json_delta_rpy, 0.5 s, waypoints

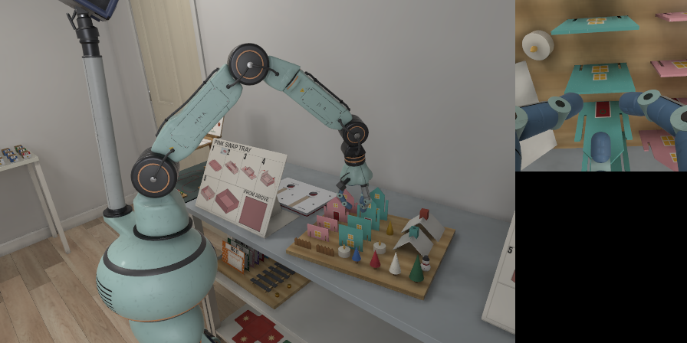R 476 -307 140, 11 1 -99, 39 92 5, 36, tips 0 -26 146, 22 13 147, -23 13 147. Base. Camera -400 -899 701, 59 72 -38, 74 -66 -10

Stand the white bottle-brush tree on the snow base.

{"arm": {"position": {"x": -86.4, "y": -173.0, "z": -9.8}, "rotation": {"roll": -0.2, "pitch": 5.5, "yaw": 2.0}, "thumb": {"thumb_x": 0.0, "thumb_y": -0.3, "thumb_z": -0.1}, "index": {"index_x": -0.1, "index_y": -0.1, "index_z": 0.0}, "middle": {"middle_x": -0.3, "middle_y": 0.0, "middle_z": -0.2}}, "base": {"forward": 0.0, "left": 0.1, "turn_left": 0.0}}
